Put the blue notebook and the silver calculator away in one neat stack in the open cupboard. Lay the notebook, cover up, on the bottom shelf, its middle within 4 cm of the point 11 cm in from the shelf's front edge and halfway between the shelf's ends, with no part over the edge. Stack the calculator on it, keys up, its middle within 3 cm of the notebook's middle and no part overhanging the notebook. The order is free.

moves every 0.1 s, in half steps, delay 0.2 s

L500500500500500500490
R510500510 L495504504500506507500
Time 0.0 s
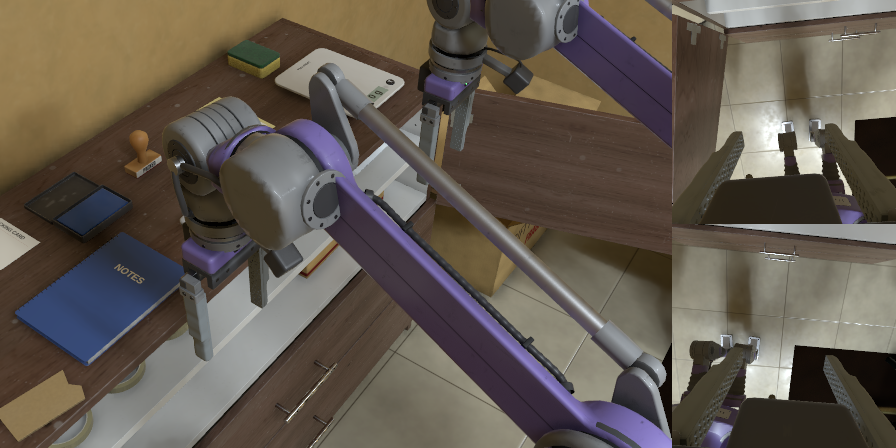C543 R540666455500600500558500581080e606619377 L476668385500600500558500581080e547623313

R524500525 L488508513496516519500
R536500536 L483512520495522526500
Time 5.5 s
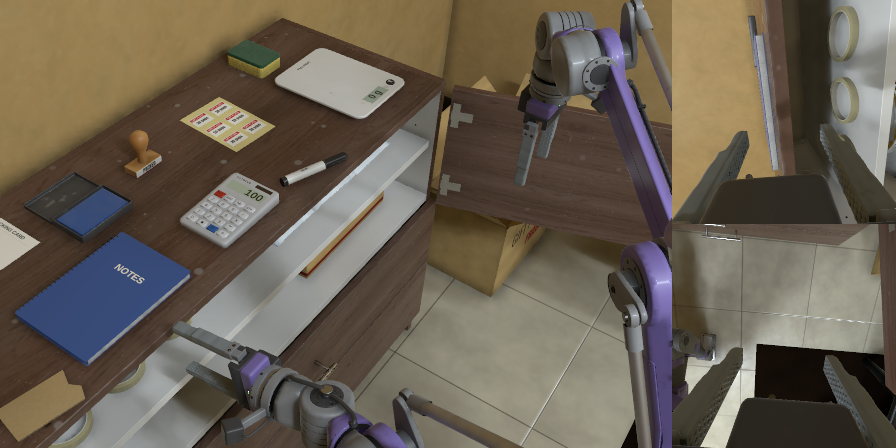C543 R588705501500600500558500581080e603667404 L453721420419518557514598490070e550659309

L459504529
L443506540
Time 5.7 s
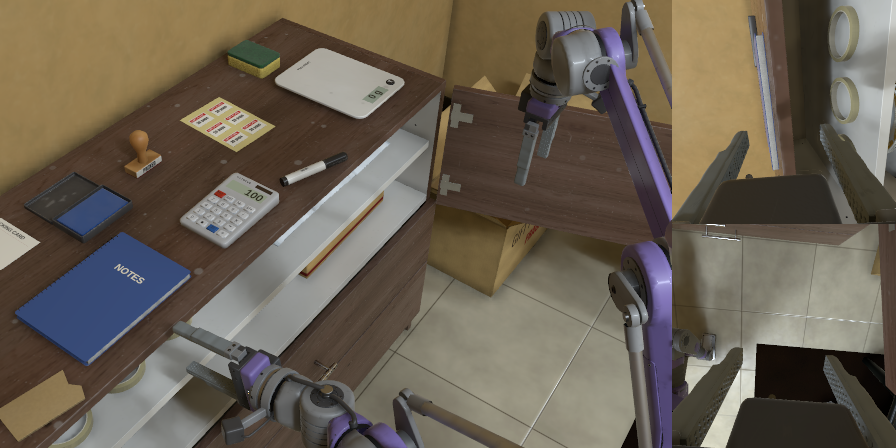C543 R588705501500600500558500581080e603667404 L453721420419518557514598490070e550659309

L437508545500502500500
L434508546
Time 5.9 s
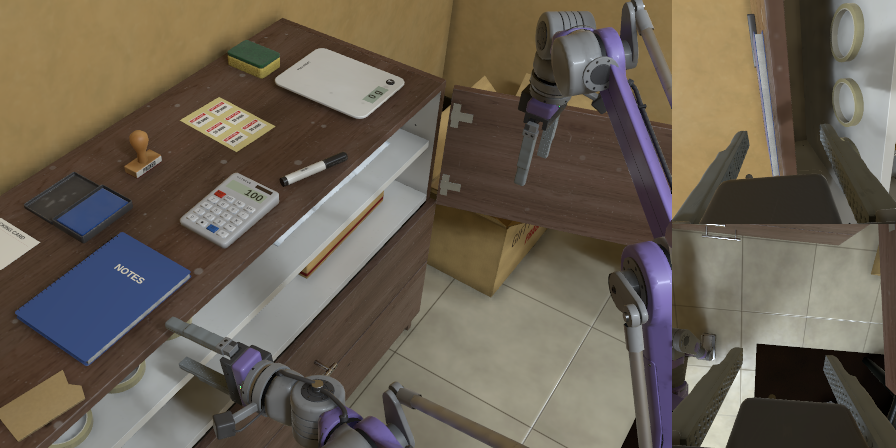C543 R588705501500600500558500581080e603667404 L449722423419518557514598490070e547660312

L435506544
L442506542
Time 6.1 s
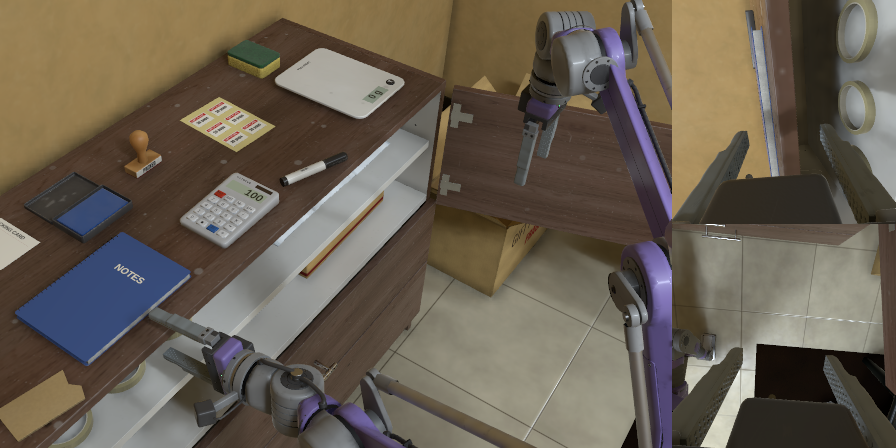C543 R588705501500600500558500581080e603667404 L442723428420518557514598490070e543663317

L452504534
L473502520
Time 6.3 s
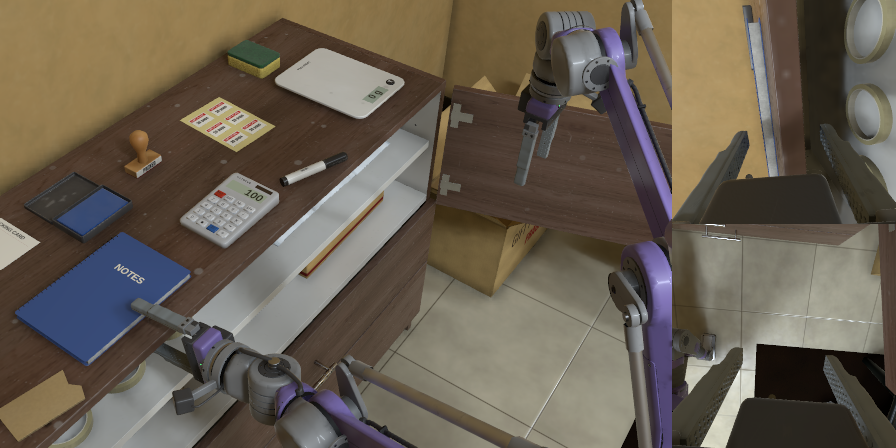C543 R588705501500600500558500581080e603667404 L435723433420518557514598490070e539666322

hold
L500500500
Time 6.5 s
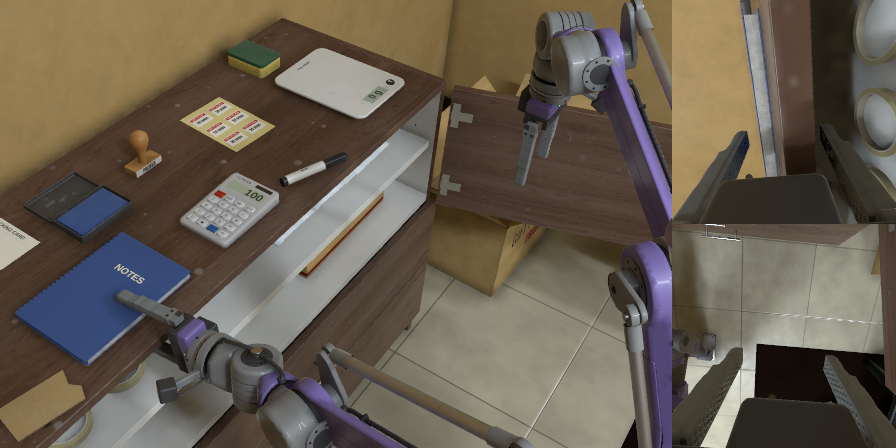C543 R588705501500600500558500581080e603667404 L429724437420518557515598490070e536670326

hold
L500502500
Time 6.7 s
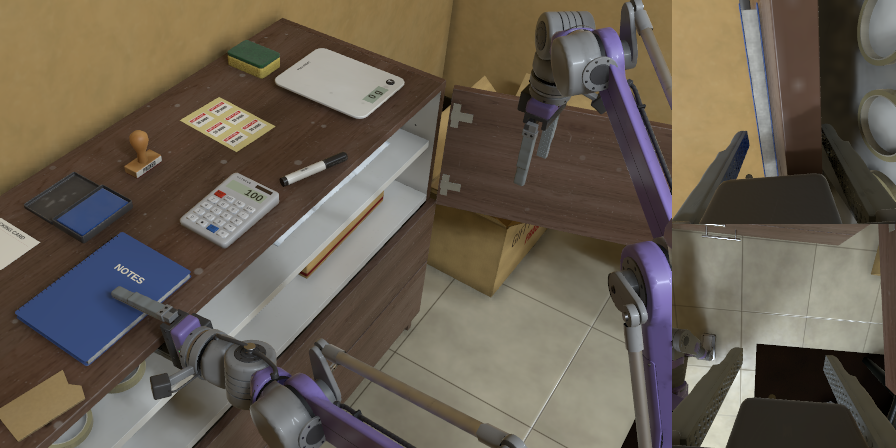C543 R588705501500600500558500581080e603667404 L428724438420518557514598490070e535670327

L500512500
L503522500
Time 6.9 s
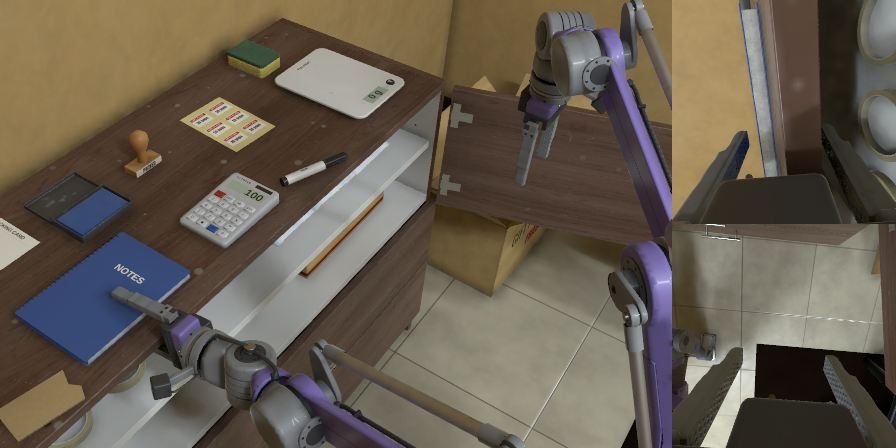C543 R588705501500600500558500581080e603667404 L428724438420518557514598490070e535670327

L516518489
L531506478
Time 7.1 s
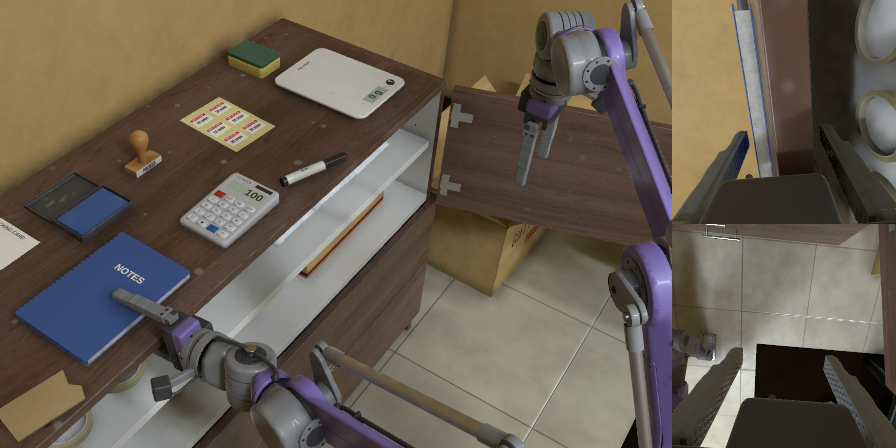C543 R588705501500600500558500581080e603667404 L428726438420518557514598490070e535671327

L541506471
L544506470
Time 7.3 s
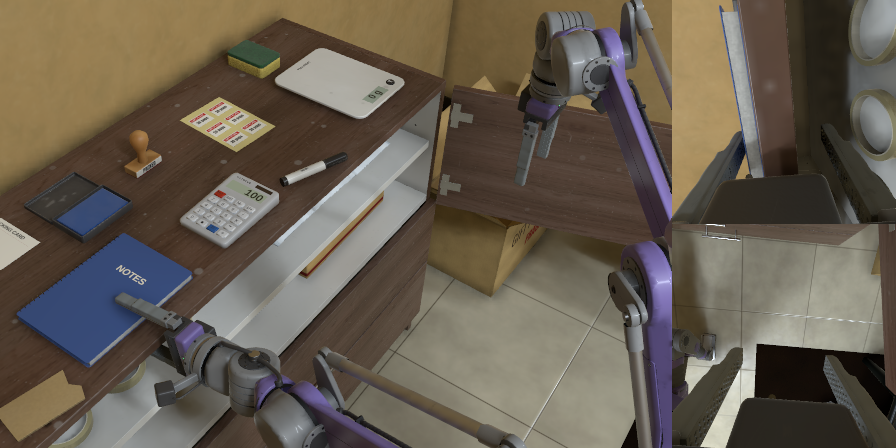C543 R588705501500600500558500581080e603667404 L430727436420517557514599490071e535670327

L544506470
L545506469498500499500
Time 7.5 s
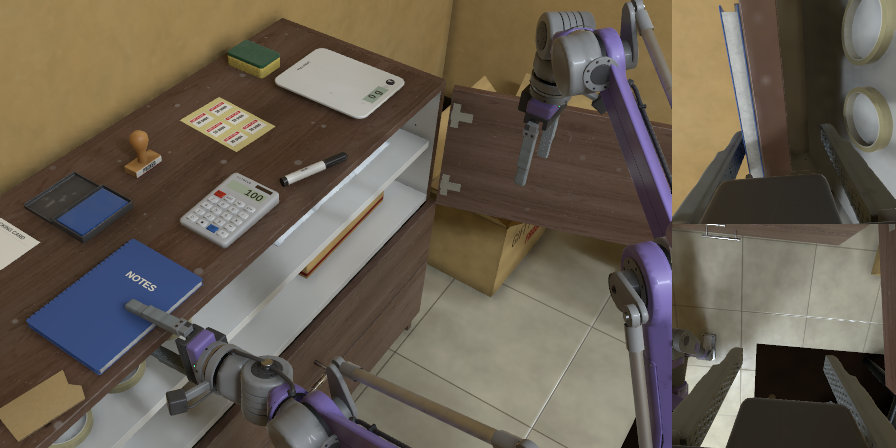C543 R588705501500600500558500581080e603667404 L434727433420517557514599490072e538668325

L544506470
L539502474500500500500
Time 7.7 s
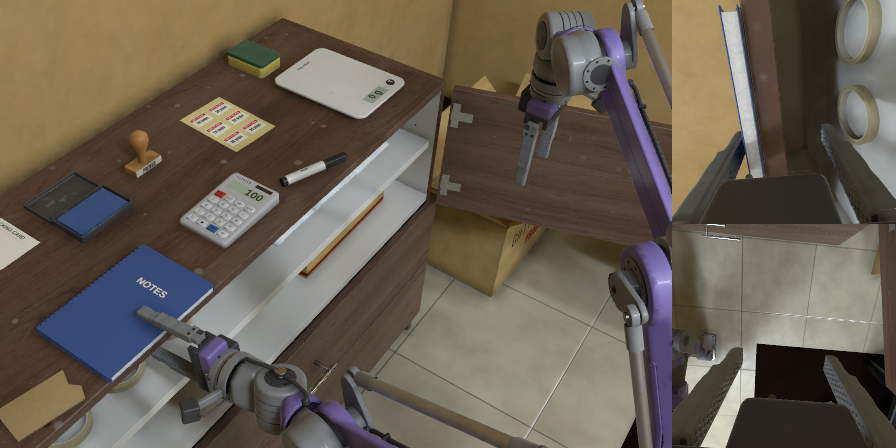C543 R588705501500600500558500581080e603667404 L439727430420517557513599490072e540666322

L526490482505500506500
L513474489509500514460
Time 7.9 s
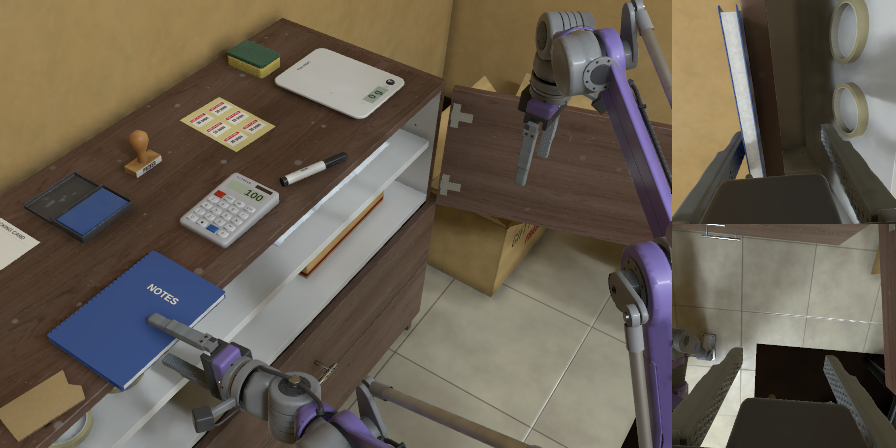C543 R588705501500600500558500581080e603667404 L443727427420516557513599490071e542664319

L506464495511500518460
L508466496513500517460
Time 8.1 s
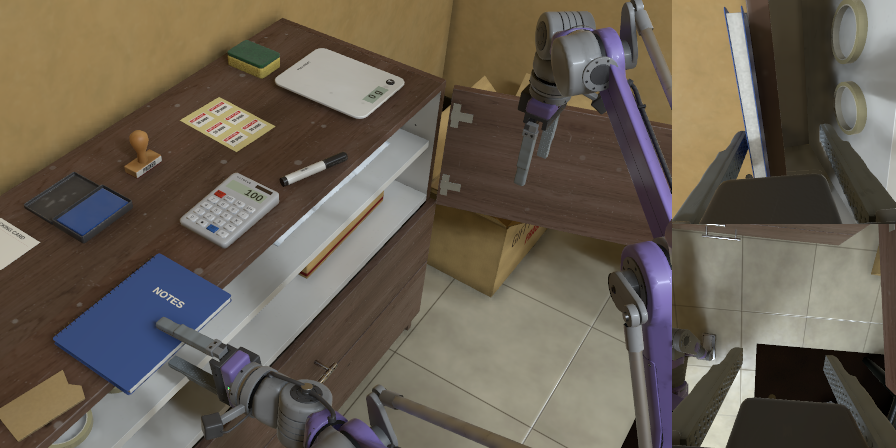C543 R588705501500600500558500581080e603667404 L446725425419512557510599493070e544663317

L507478498507500510460
L503492500502502504460
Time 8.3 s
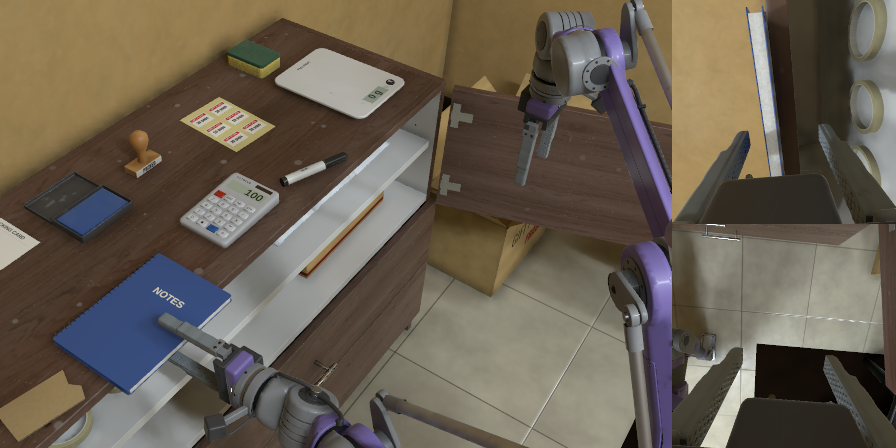C543 R588705501500600500558500581080e603667404 L446721425418504558503600497060e544663317

L500498500500500500461
L498500499500500500500
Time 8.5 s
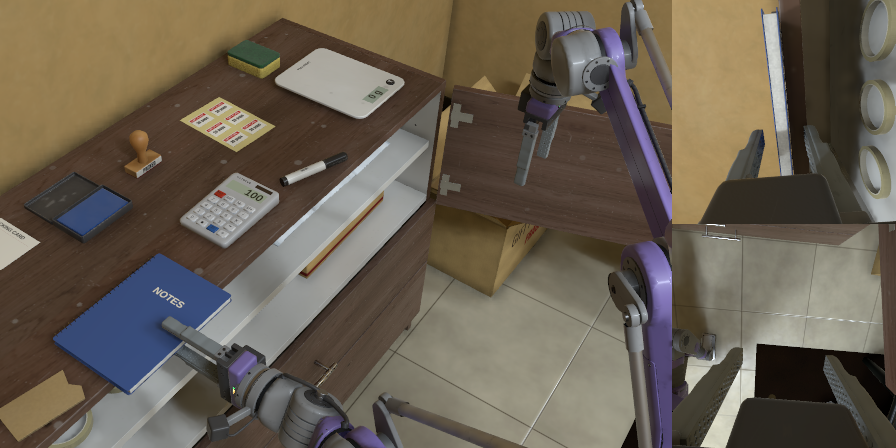C543 R588705501500600500558500581080e603667404 L447719424419500558500600500031e544663317

hold
hold
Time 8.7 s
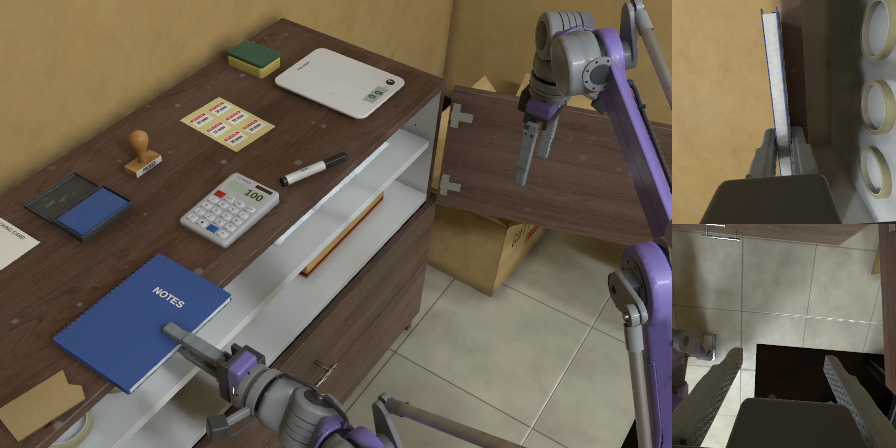C543 R588705501500600500558500581080e603667404 L447719424419500558500600500012e544663317

hold
L500488500
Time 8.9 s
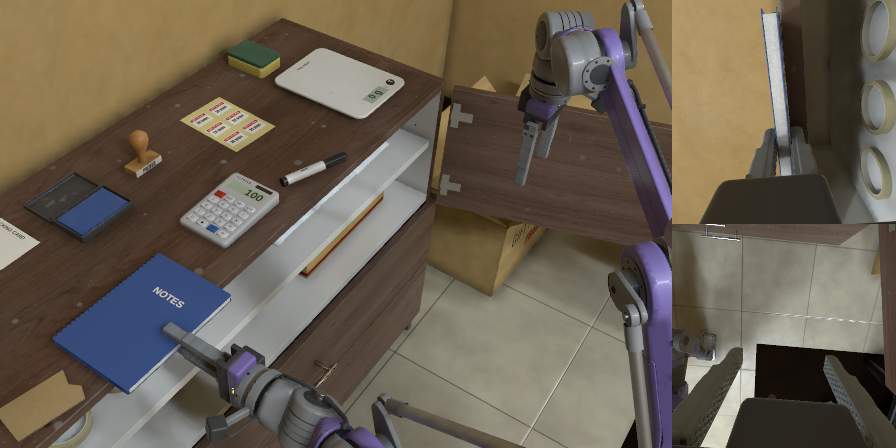C543 R588705501500600500558500581080e603667404 L447719424419500558500600500012e544663317

L500476500
L502470501
L502470501
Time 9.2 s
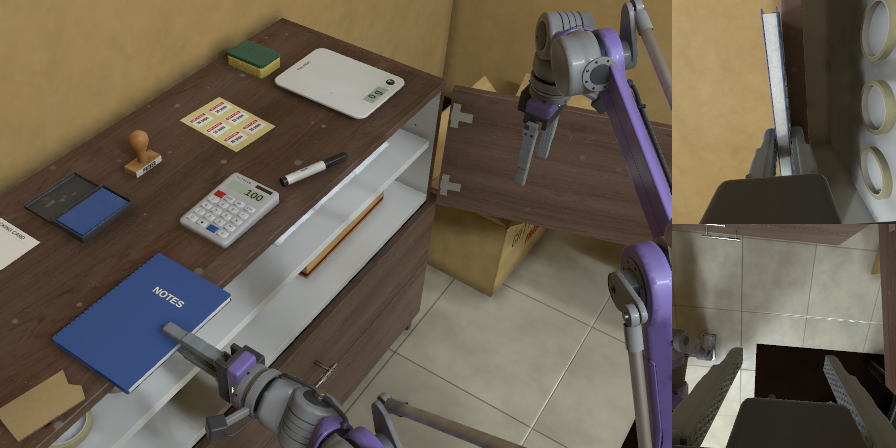C543 R588705501500600500558500581080e603667404 L447719424419501558500600499012e545662316

hold
L500492500
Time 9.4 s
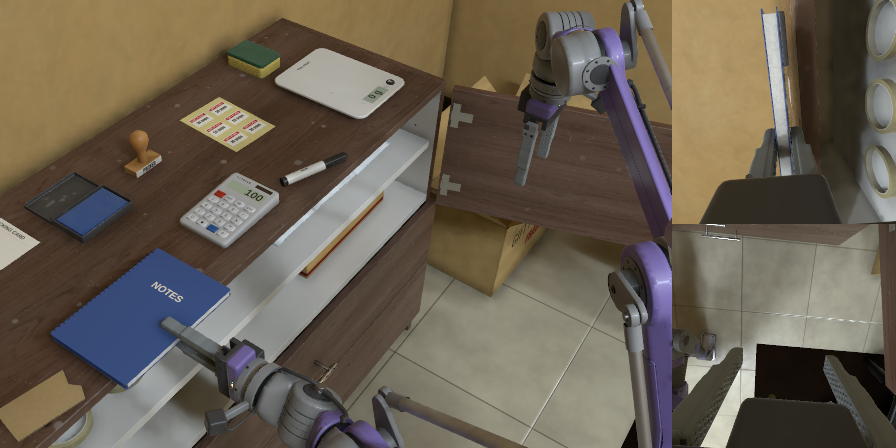C543 R588705501500600500558500581080e603667404 L447715424419501558501600499012e546662315

L500498500
hold
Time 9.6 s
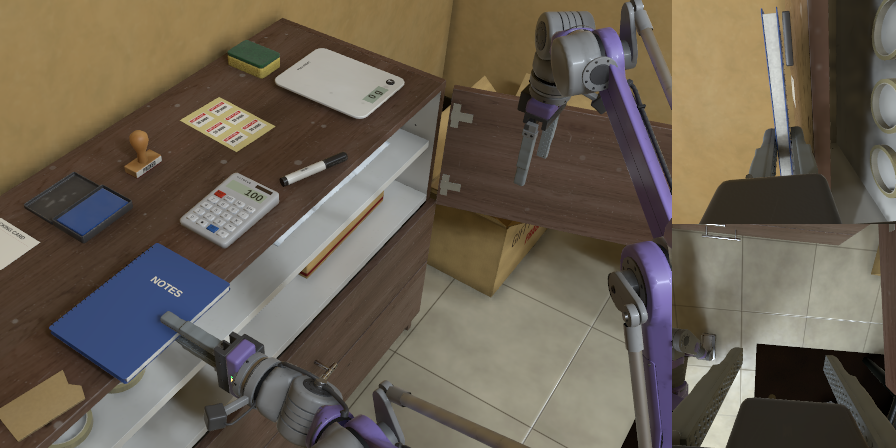C543 R588705501500600500558500581080e603667404 L447713424419501558501600499012e546661314

L506498499
L529498494503500502500
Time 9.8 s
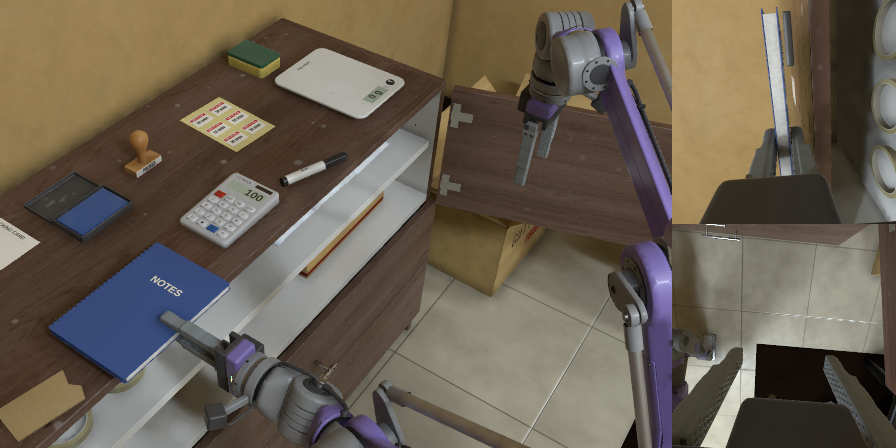C543 R588705501500600500558500581080e603667404 L447713424419501558501600499012e546661314

L557498487
L581498480
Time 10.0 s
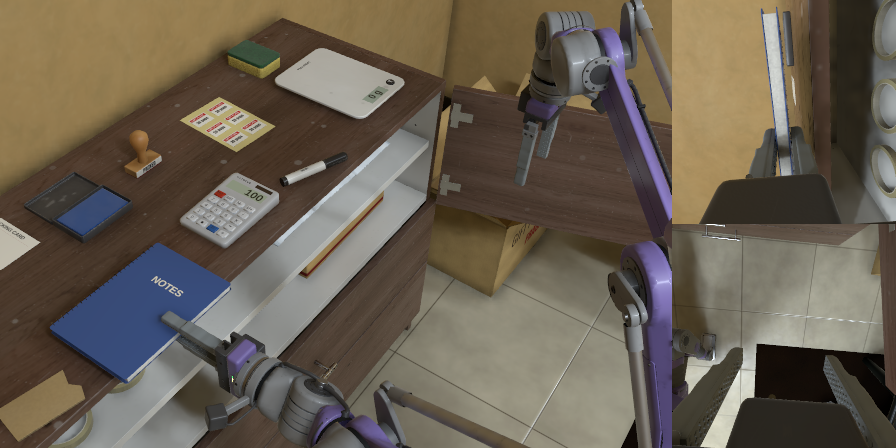C543 R588705501500600500558500581080e603667404 L448713424419501558500600499012e546661314

L595498478
L603498479
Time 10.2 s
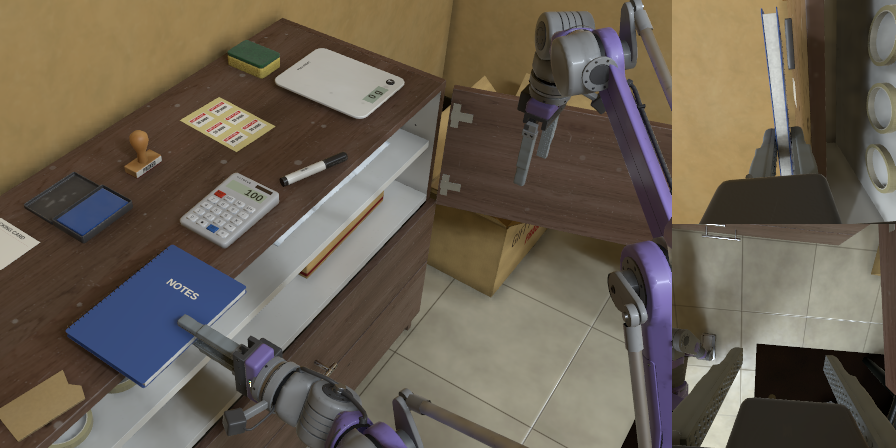C543 R588705501500600500558500581080e603667404 L455713422419500558500600500012e548660311

L603502481
L595520496
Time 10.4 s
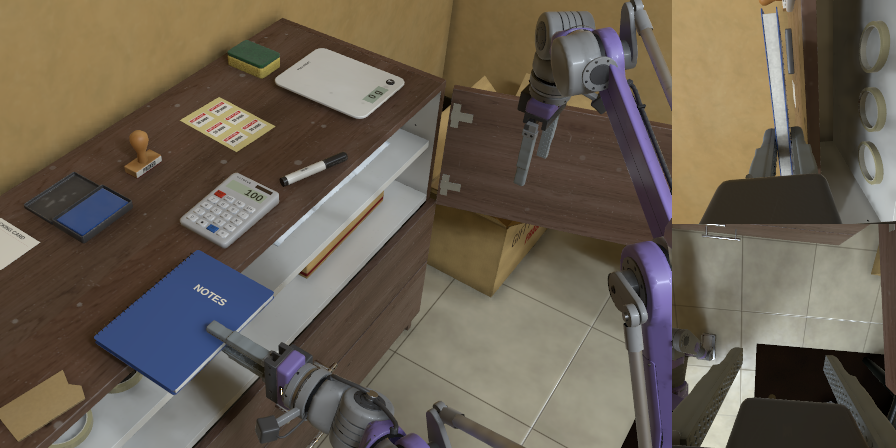C543 R588705501500600500558500581080e603667404 L466713420419500558500600500012e552658307

L585538513
L564560535
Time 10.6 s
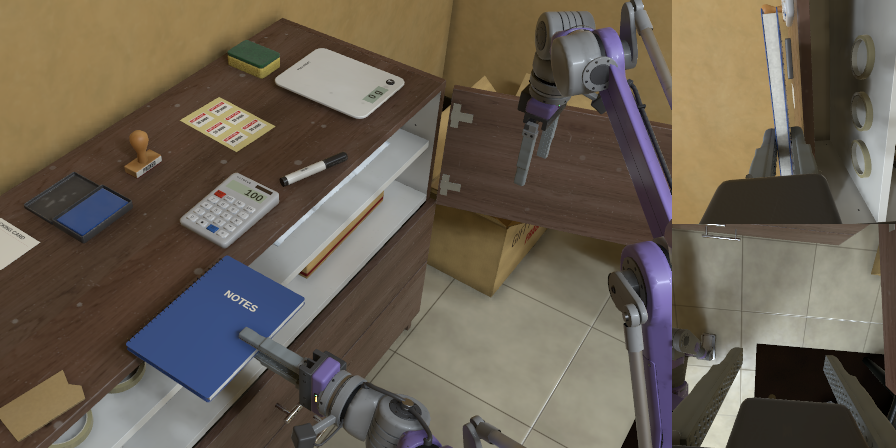C543 R588705501500600500558500581080e603667404 L477714418419500558500600500012e554657302

L545574550
L535582558499500502500
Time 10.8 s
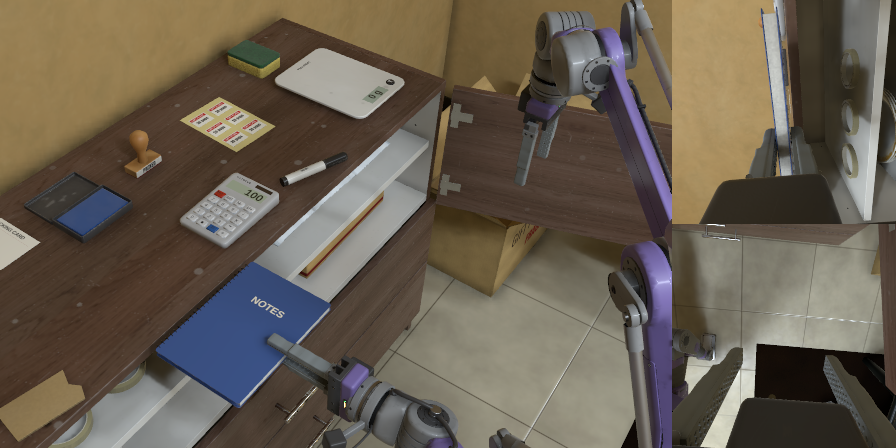C543 R588705501500600500558500581080e603667404 L485719419419500558500600500012e553657304

L532582558
L532582558
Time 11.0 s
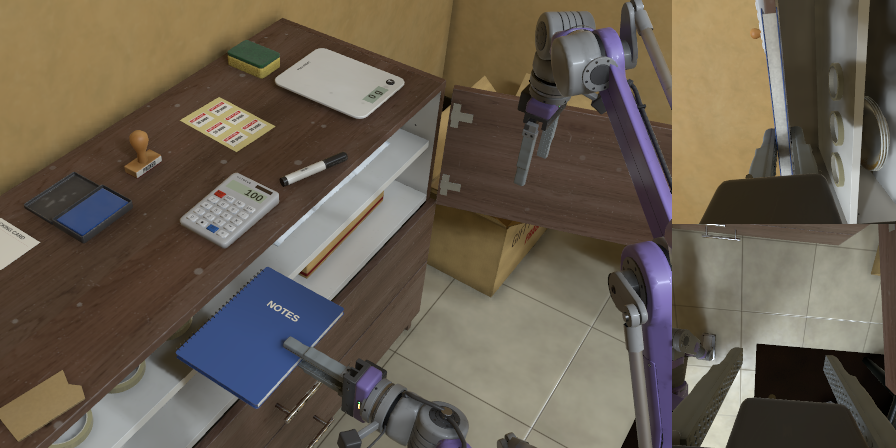C543 R588705501500600500558500581080e603667404 L490728425419499558500600500012e551660314

L533582557
L533582557
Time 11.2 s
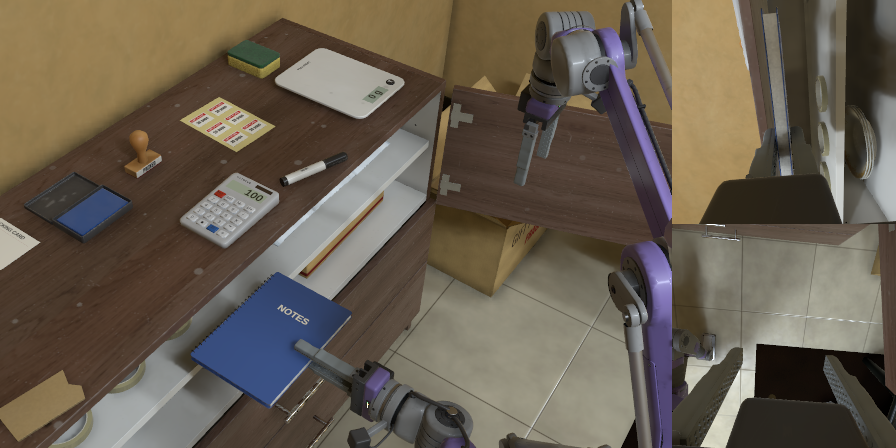C543 R588705501500600500558500581080e603667404 L493737431418500558499600500012e549665326

L533580557
L530582557
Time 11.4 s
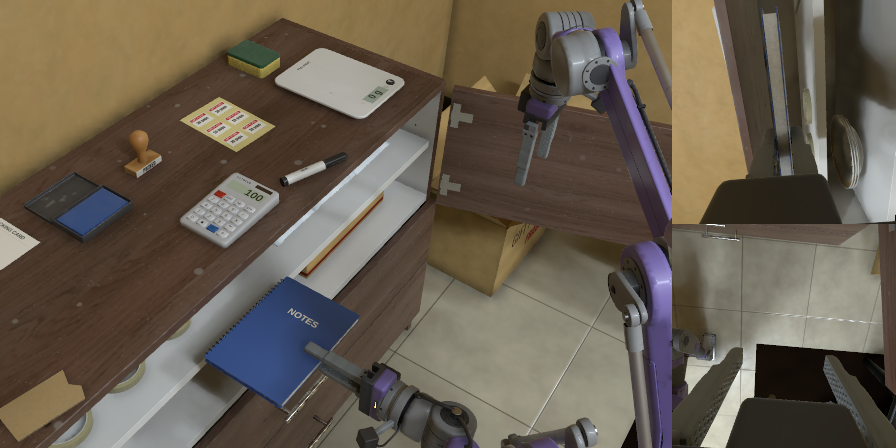C543 R588705501500600500558500581080e603667404 L497746437418500558499600500012e548671337

L531582555
L531582555
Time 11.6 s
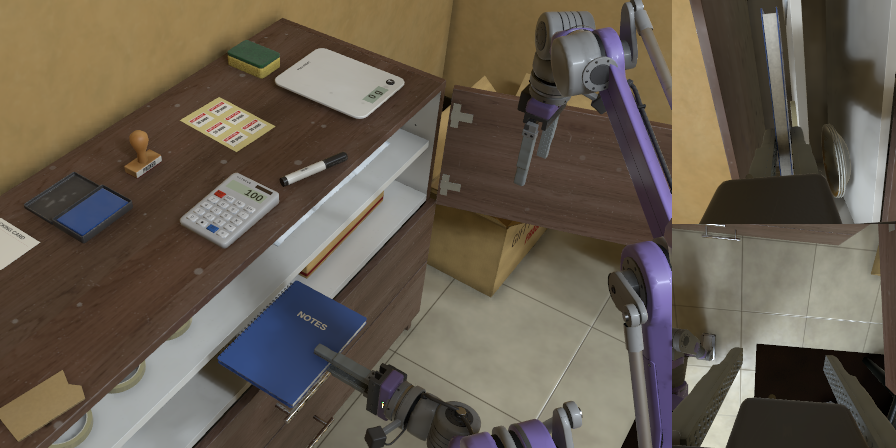C543 R588705501500600500558500581080e603667404 L501755443418500558499600500012e549678346

L533580557
L529580559
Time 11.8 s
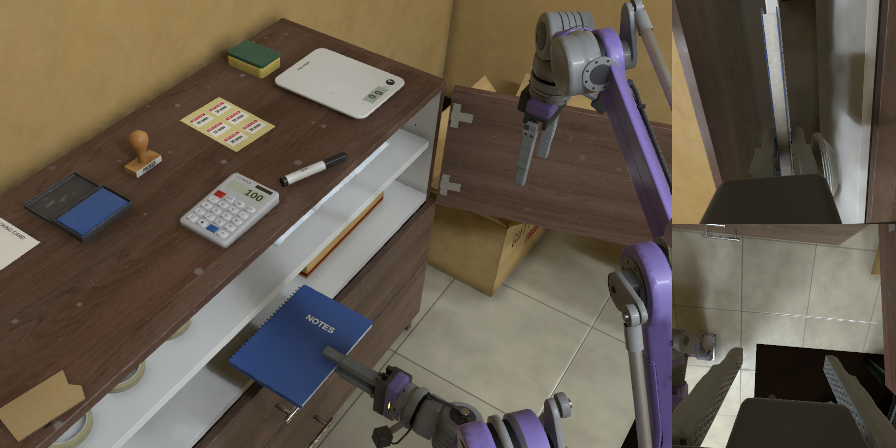C543 R588705501500600500558500581080e603667404 L504764449418500558499600500012e550686355

L519578559
L492566561
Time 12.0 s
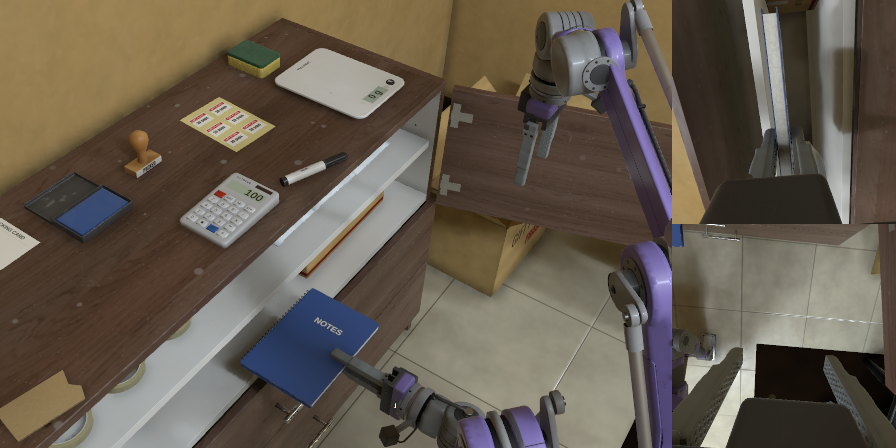C543 R588705501500600500558500581080e603667404 L508773456418500558499600500012e552695362

L465550561
R500500500 L443536557
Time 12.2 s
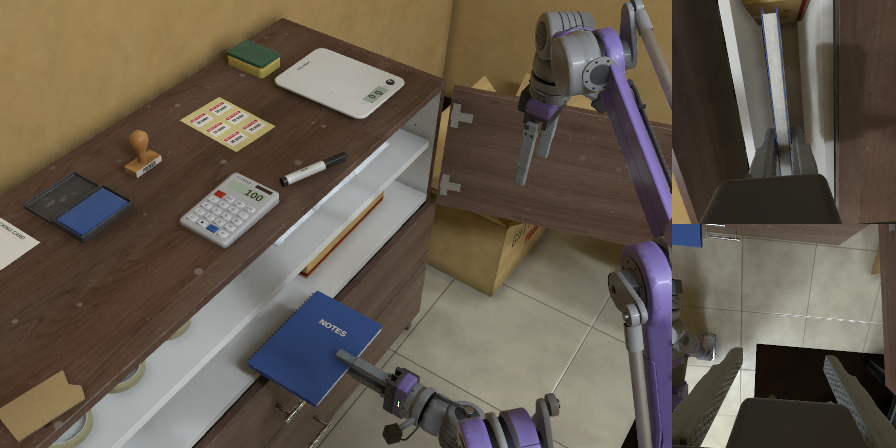C543 R588705501500600500558500581080e603667404 L509782462418500558500600500012e553704368

L432524552
L427520548
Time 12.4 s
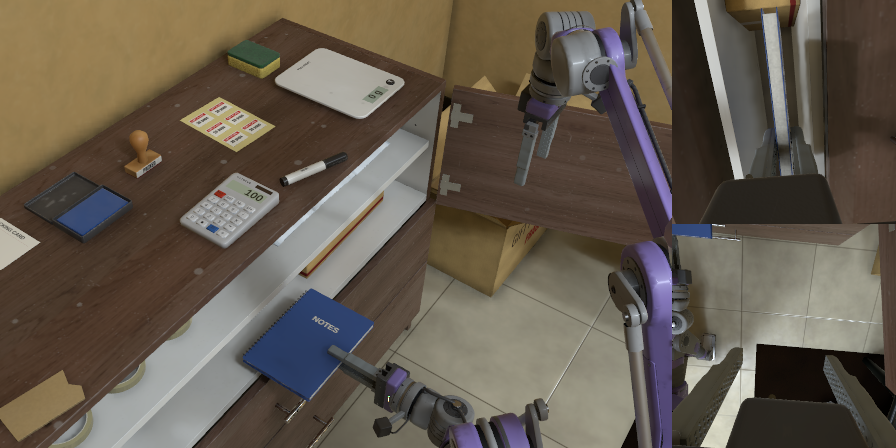C543 R588705501500600500558500581080e603667404 L504787469418500558500600500012e553711371

L431518543
L450514530
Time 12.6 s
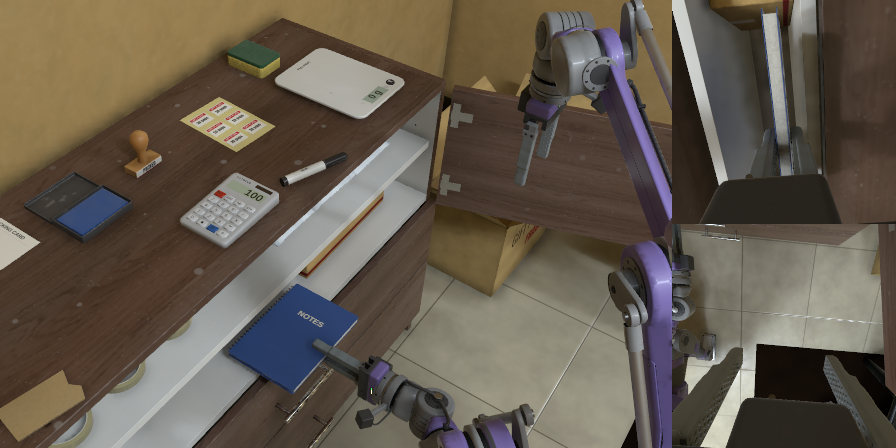C543 R588705501500600500558500581080e603667404 L497789475418500558500600500012e550717372

L471512519
L486514509
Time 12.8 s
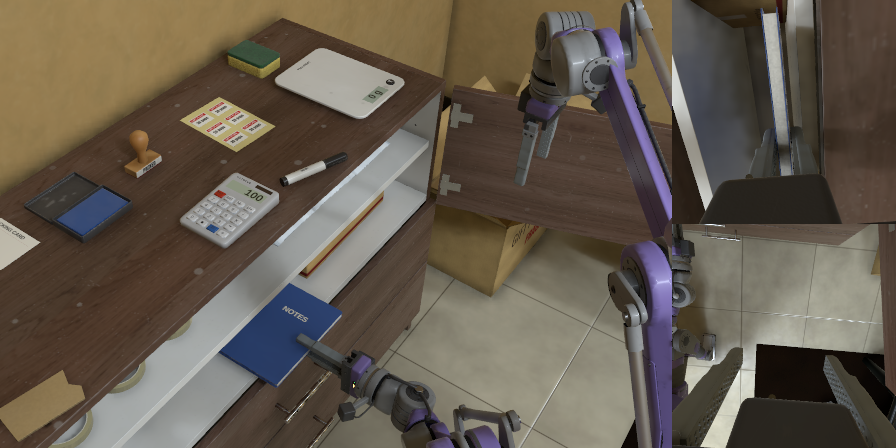C543 R588705501500600500558500581080e603667404 L490792479418500558500600500012e547722372

L493514502
L497508500
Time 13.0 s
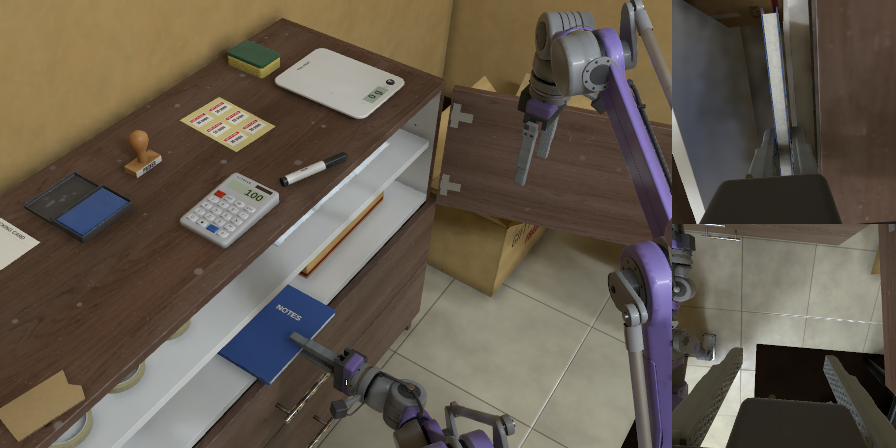C543 R588705501500600500558500581080e603667404 L488793481418500558500600499012e546725373

hold
hold
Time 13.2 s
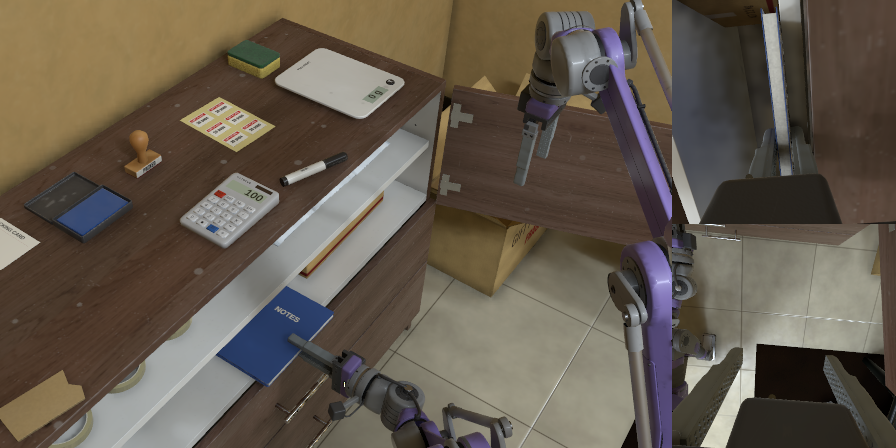C543 R588705501500600500558500581080e603667404 L487795481419500558500600500012e546727373

hold
L500502500500500500512
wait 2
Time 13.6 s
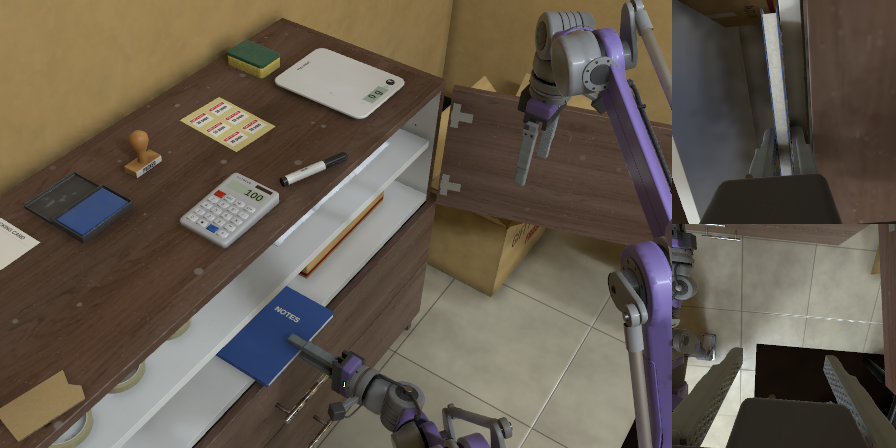C543 R588705501500600500558500581080e603667404 L487795481419500558500600500012e546727373

hold
hold
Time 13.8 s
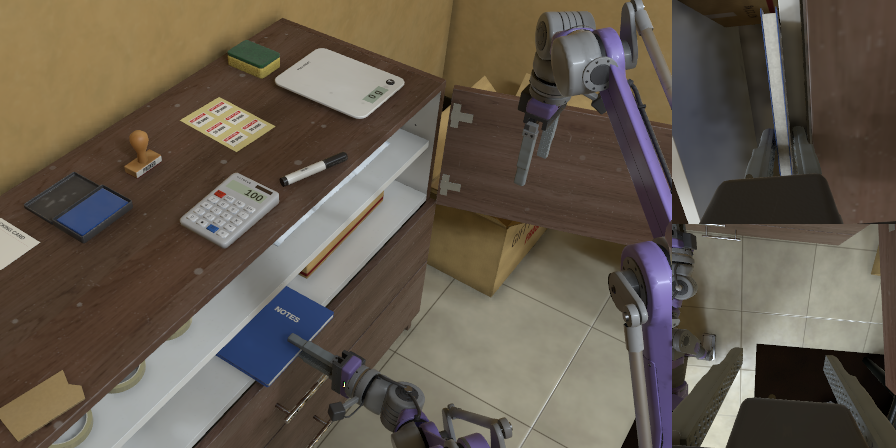C543 R588705501500600500558500581080e603667404 L487795481419500558500600500023e546727373

hold
hold
hold
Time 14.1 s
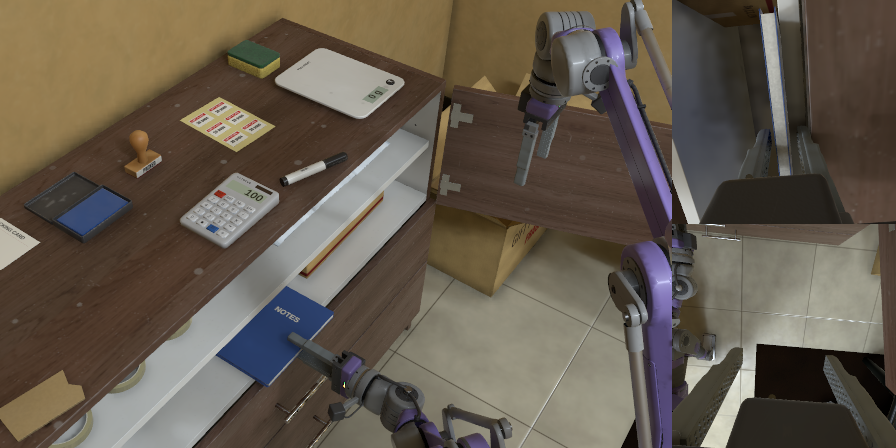C543 R588705501500600500558500581080e603667404 L487795481419500558499600500024e546728373

L517498487
L535498476
L543498472
L539496474498498499540
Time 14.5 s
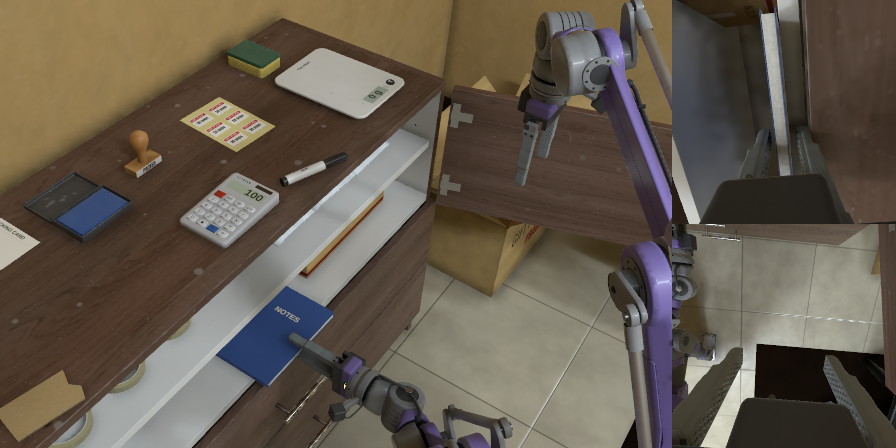C543 R588705501500600500558500581080e603667404 L488795480419500558500600500024e546727373

L522474484495500494540
L506448495493500490540
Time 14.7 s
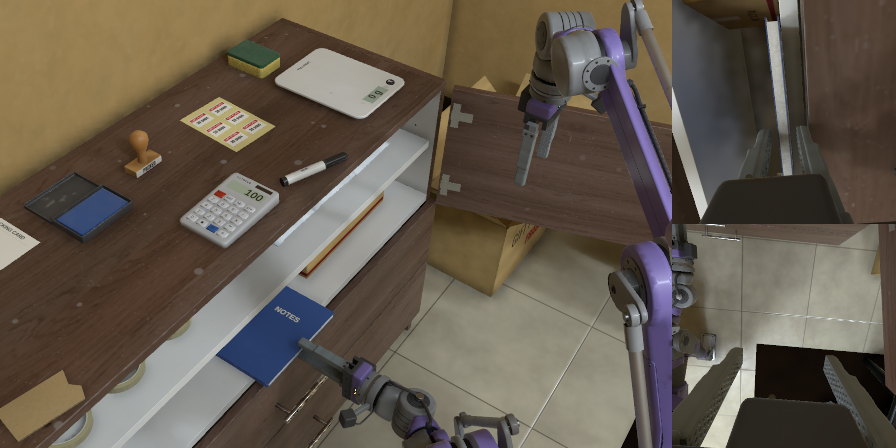C543 R588705501500600500558500581080e603667404 L493795477419500558500600500024e548724373

L498426499491500488540
L496410499493500490527
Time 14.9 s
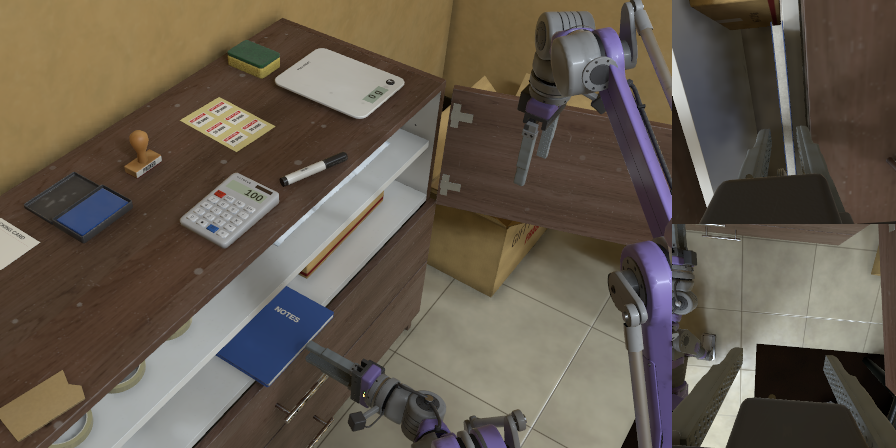C543 R588705501500600500558500581080e603667404 L496793475419502558501600498028e549720372

L491402496496500492500
L489400494498500496500
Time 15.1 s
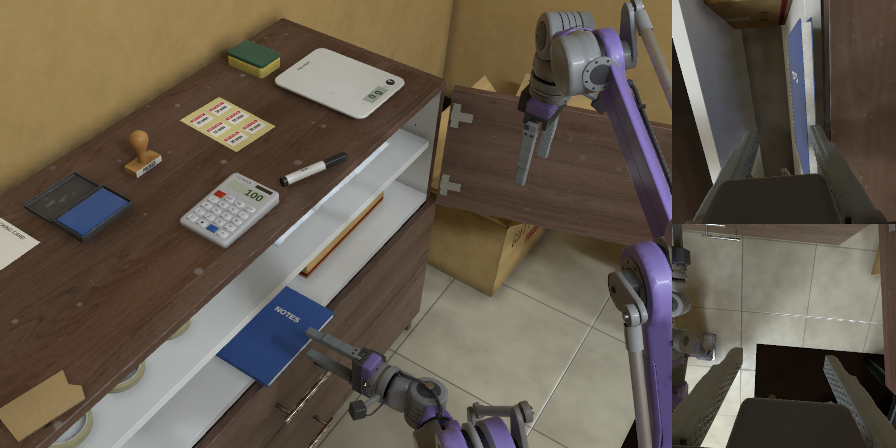C543 R588705501500600500558500581080e603667404 L496785475419508558506600495057e549711369

L488400496497500498500
L488398496
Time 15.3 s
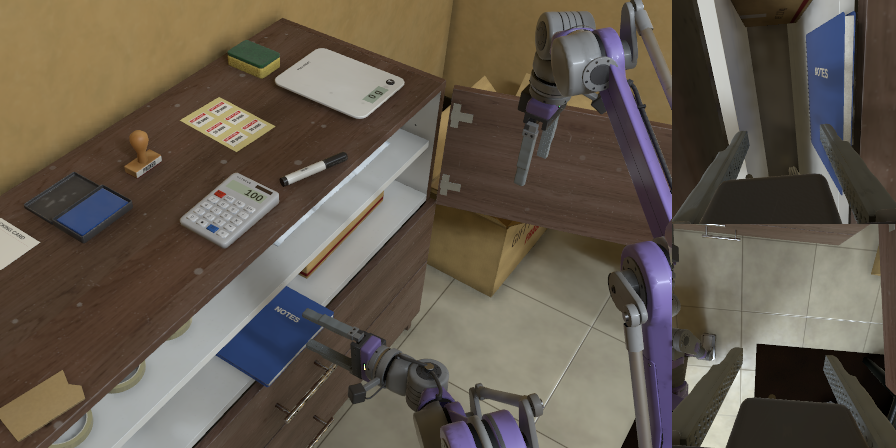C543 R588705501500600500558500581080e603667404 L495774474419511558509599493070e548701365

L489398494500500497500
L489400494500500497500
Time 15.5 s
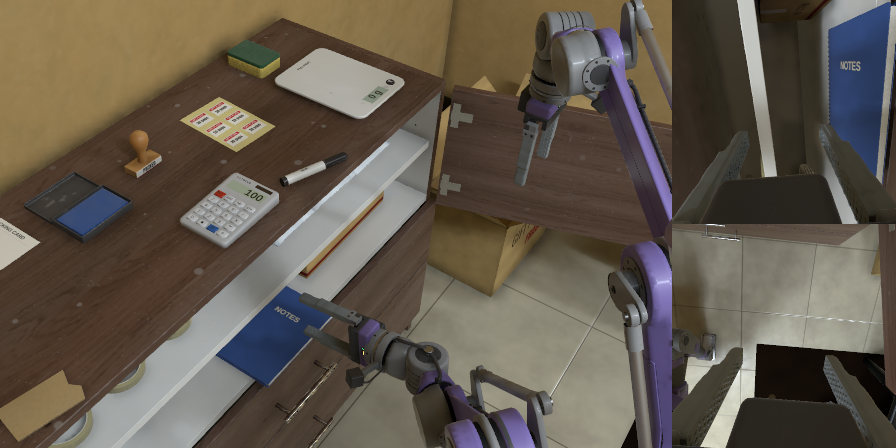C543 R588705501500600500558500581080e603667404 L494763474419513558510599492070e548693360

L488400496498500499500
L488400496498500499500
